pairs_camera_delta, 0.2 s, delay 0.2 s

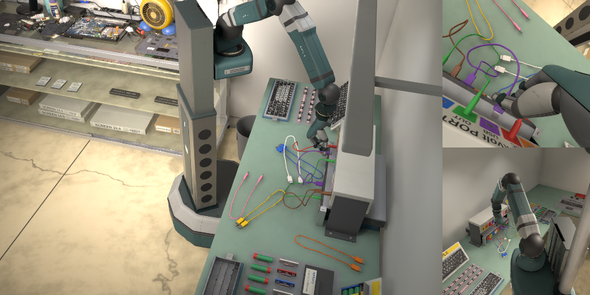R 395 4 1582, 55 75 37, -73 21 65, 0, tips 49 45 119, 21 46 120, 6 41 64. Base. Camera 1255, 0 -72 -69

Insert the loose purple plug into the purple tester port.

position x=+13 y=+2 z=-2 rotation rx=+0.0 ry=-0.4 rz=-0.3 thumb thumb_x=-12 thumb_y=+5 thumb_z=+1 index index_x=+0 index_y=-1 index_z=+0 middle middle_x=+0 middle_y=+0 middle_z=+0 | base forward=+0 left=+0 turn_left=+0.0
